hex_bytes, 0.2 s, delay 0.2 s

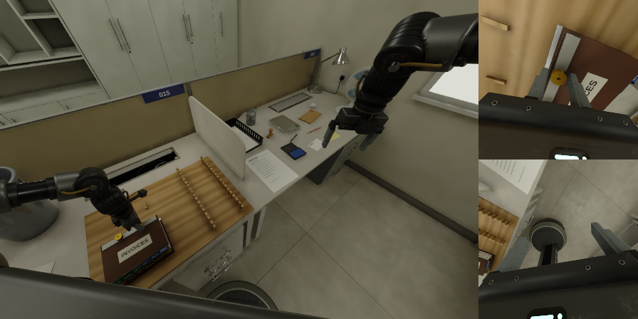R 346 348 399, 0 100 0, 99 0 -12, 110. L -425 677 268, 0 100 0, 70 0 -72, 36. Base. Camera 776, 0 72 69, 100 0 0

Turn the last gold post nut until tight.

80080080080080080000080A8077FE7FD7F69FFFFF800800800
